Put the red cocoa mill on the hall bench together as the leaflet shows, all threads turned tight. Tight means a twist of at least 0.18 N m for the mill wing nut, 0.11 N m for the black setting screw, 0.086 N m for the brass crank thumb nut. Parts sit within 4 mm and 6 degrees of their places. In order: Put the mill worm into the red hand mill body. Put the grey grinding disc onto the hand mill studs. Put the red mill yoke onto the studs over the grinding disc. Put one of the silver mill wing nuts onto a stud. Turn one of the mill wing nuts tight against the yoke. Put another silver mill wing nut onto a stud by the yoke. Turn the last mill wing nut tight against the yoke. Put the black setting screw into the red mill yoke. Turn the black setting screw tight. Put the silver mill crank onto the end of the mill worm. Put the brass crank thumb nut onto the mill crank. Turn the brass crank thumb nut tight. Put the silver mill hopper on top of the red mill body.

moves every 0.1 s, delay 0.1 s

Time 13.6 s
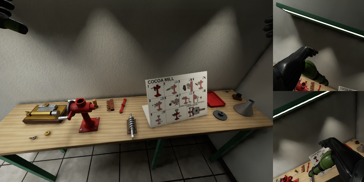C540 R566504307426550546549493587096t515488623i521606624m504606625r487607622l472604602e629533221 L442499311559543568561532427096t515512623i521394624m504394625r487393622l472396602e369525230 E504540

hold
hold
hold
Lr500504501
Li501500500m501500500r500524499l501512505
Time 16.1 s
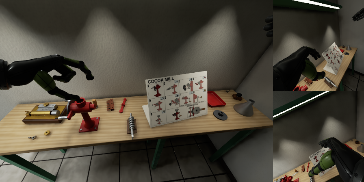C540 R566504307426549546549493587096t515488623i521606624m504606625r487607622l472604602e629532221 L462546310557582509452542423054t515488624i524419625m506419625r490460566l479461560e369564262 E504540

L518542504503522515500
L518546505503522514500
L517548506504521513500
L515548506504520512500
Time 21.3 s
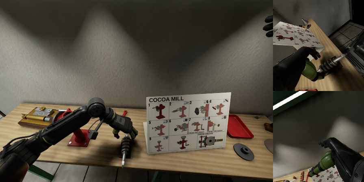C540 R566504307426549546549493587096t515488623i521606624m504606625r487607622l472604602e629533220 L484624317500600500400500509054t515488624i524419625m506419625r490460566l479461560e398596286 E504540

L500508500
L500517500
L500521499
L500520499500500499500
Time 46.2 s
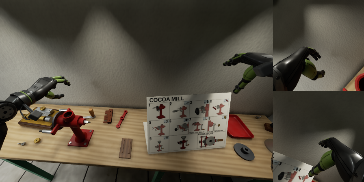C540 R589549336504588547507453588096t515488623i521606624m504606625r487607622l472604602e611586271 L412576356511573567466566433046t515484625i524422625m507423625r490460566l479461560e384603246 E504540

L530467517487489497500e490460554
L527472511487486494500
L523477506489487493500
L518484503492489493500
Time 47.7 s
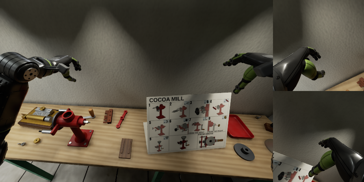C540 R589549336504588547507453588096t515488623i521606624m504606625r487607622l472604602e611586271 L427560362505588546491547412046t515484625i524422625m507423625r490460566l479461560e384583280 E504540

hold
Rr500497501
Ri501500500m501500500r500476499l501488505
Ri502500500m502500500r501442481l505457504
Rr502439455l507437481
Ri502500500r502461450l505449456
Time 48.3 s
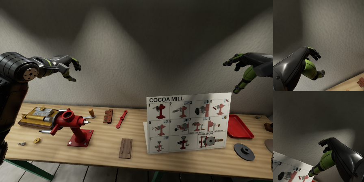C540 R589549336504588547507453588096t515488623i522605624m505606625r487564614l475576609e611586271 L427560362505588546491547412046t515484625i524422625m507423625r490460566l479461560e384583280 E504540

Rl503476457
Rr501499488
Rl500501491
R502502497500501501500t500508501i500489501m500492500r501500495l500501496
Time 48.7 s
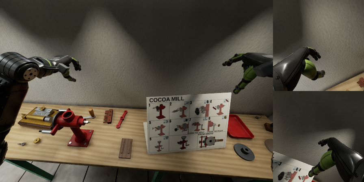C540 R589549336504588547507453588096t515488623i524605624m506606625r490540570l479538562e611586271 L427560362505588546491547412046t515484625i524422625m507423625r490460566l479461560e384583280 E504540

R508511494498502501500t500512501i500485501m500488500e511503481
R515521490496504501500t500514501i500487500m500488500e515507471
R521531485494505502500t500512500i500489500m500488500
R524537483493506502500t500513500i500488500m500488500
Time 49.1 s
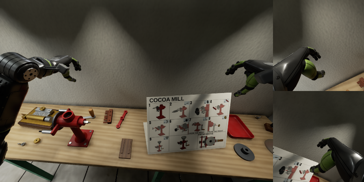C540 R594556333505590543512457589076t515501624i524590625m506594625r490540566l478539560e614587264 L427560362505588546491547412046t515484625i524422625m507423625r490460566l479461560e384583280 E504540

R525538483493507502500t500513500i500488500m500488500
R525538484493507502500t500511500i500495500m500488500
R525538484492506502500t500504500i500496500m501495500
R525538483492506502500t500503500m501496500 L500499499
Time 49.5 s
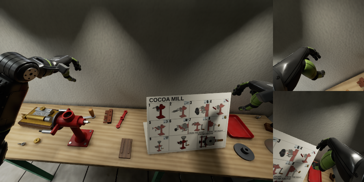C540 R605574326505594533522467592049t515515624i524579625m506579625r490540566l478539560e614597250 L427560363505588546491547412046t515484625i524422625m507423625r490460566l479461560e384583280 E504540

R525538483492507502500t500503500i500496500l501500499
R525538483493507502500t500499500i500499500
R525538484493507502500t500501500
R525538484492507502500
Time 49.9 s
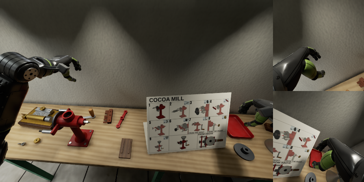C540 R616591318504598521532479592045t515516624i524576625m507577625r491540566l479539559e610605237 L427560363505588546491547412046t515484625i524422625m507423625r490460566l479461560e384583281 E504540

R526538483492507502500t500501500
R525539483493507502500
R525539484493507501500
R525539484493506501500
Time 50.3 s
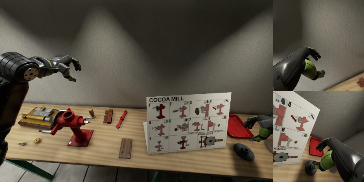C540 R627609311502600510542490590045t515517624i524576625m507577625r491540566l479539559e606610227 L427560363505588546491547412046t515484625i524422625m507423625r490460566l479461560e384583281 E504540

R523540485493506502500
R518539488495505502500e488508490
R510531493
R502521497499501499500
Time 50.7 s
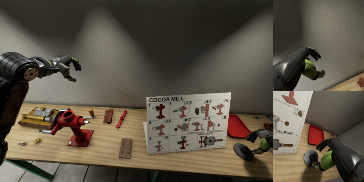C540 R636627305499600501549500587045t515517624i524576625m507577625r491540566l479539559e601614221 L427560363505588546491547412046t515484625i524422625m507423625r490460566l479461560e384584281 E504540

R499510499
hold
hold
hold
hold
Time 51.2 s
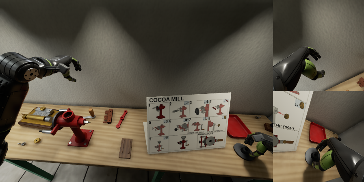C540 R636631304500600500550500587045t515517624i524576625m507577625r491540566l479539559e599615220 L427560363505588546491547412046t515484625i524422625m507423625r490460566l479461560e384584281 E504540

hold
R499497499
hold
R499498499
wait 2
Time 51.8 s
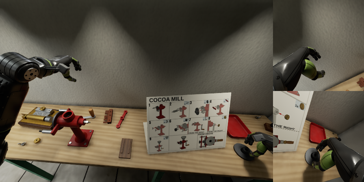C540 R636630304500600500550500587045t515517624i524576625m507577625r491540566l479539559e599615220 L427560363505588546491547412046t515484625i524422625m507423625r490460566l479461560e384584281 E504540

R506509502
R511519505500499501500
R508524504
R503523501
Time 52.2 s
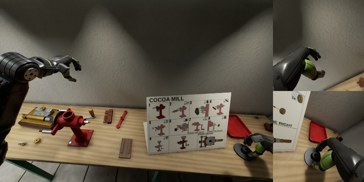C540 R639636306500600500549500587045t515517624i524576625m507577625r491540566l479539559e599615220 L427560363505588546491547412046t515484625i524422625m507423625r490460566l479461560e384584281 E504540

R500515499
R500504499
hold
hold
R500499499
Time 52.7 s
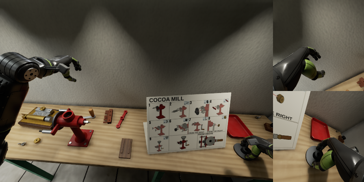C540 R639641306500600500549500587045t515517624i524576625m507577625r491540566l479539559e597617220 L427560363505588546491547412046t515484625i524422625m507423625r490460566l479461560e384584281 E504540

R500501499
R500502500500501500500
R500502500
R499502499
R500499499m499500500
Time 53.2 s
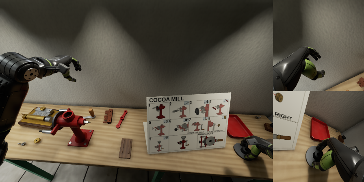C540 R639642306500600500550500587045t515517624i524576625m507577625r491540566l479539559e597617220 L427560363505588546491547412046t515484625i524422625m507423625r490460566l479461560e385584281 E504540

hold
hold
hold
hold
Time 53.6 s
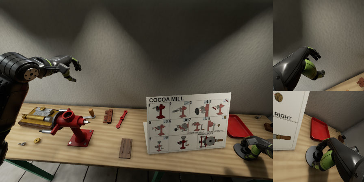C540 R639642306500600500550500587044t515517624i524576625m506577625r491540566l479539559e597617220 L427560363505588546491547412046t515484625i524422625m507423625r490460566l479461560e384584281 E504540

hold
Rt500505500i500495500m500496500
R499499499500499499500
Rt500505500i500495500m501495500
Rt500504500i500495500m501495500
Rt500504500i500495500m500495500
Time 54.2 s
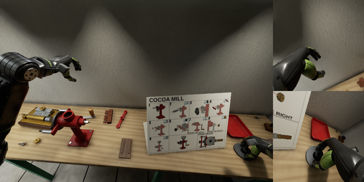C540 R639642306500600500549500587035t515521624i524571625m506572625r491540566l479539559e597617220 L427560363505588546491547412046t515484625i524422625m507423625r490460566l479461560e384584281 E504540

Rt500504500i500495500m500495500
Rt500505500i500495500m500495500
Rt500505500i500499500m500495500
Rt500505500m500501500
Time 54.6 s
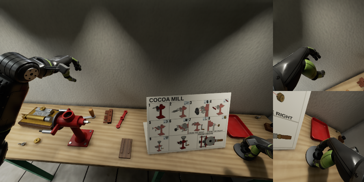C540 R639642306501600500549500587026t515526625i524566626m507567625r491540566l479539559e597617220 L427560363505588546491547412046t515484625i524422625m507423625r490460566l479461560e384584281 E504540

R500500499t500506499i499496499m500498499
Rt501518495i498489497m499491497r499501498l500501498
Rt503529489i498483495m499484494r500500497l500500497
Rt504532487i498481494m499483493
Rt504532486i498481493r500500497l501500497
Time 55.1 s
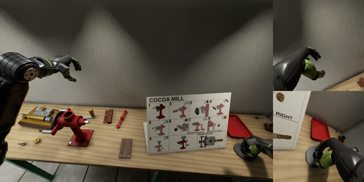C540 R639642306500600500549500587021t515529624i524565625m506565625r490540564l479539558e597617220 L427560363505588546491547412046t515484625i524422625m507423625r490460566l479461560e385584281 E504540

Rt503525491i497485495m500488495r500500497
Rt502523492i497486496m500489496l501501498
Rr500500497l500500498
Rl500500498
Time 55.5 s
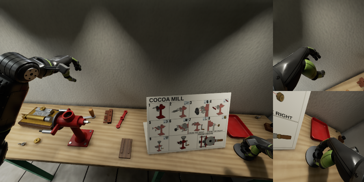C540 R639642306501600500549500587020t515529624i524565625m506564625r491540561l479540555e597617220 L427560363505588546491547412046t515484625i524422625m507423625r490460566l479461560e384584281 E504540

hold
R500498500t503523492r500501498l500501498
R500489499
R499477499500501498500
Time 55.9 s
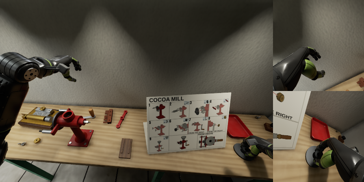C540 R639641306500600499549500587021t515529624i524565626m506564625r491540558l479540552e597616220 L427560363505588546491547412046t515484625i524422625m507423625r490460566l479461560e384584281 E504540

R499466500500502491500t503526490i497484494m499487494r499501499l500501499
R498461500498503485500t503529489i497482494m499486494
R496462500497504482500t503532486i497481493m499485493r499501499
R496467500498504482500m500485493r500502499l500501500
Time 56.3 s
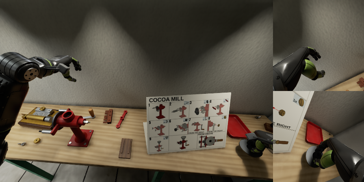C540 R639628306516599497551494586020t515529624i524565626m505563625r490541557l478541551e599615221 L427560363505588546491547412046t515484625i524422625m507423625r490460566l479461560e384584281 E504540

R497470500498504482500
R497472500497504482500
R497477499498504486500
R498483499499503490500
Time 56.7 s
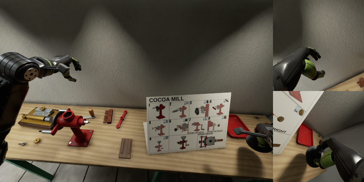C540 R639616306541591491554483583020t515529624i524565626m506564625r490543556l478542551e603612223 L427560363505588546491547412046t515484625i524422625m507423625r490460566l479461560e384584281 E504540

R499490499
hold
hold
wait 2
R499499499
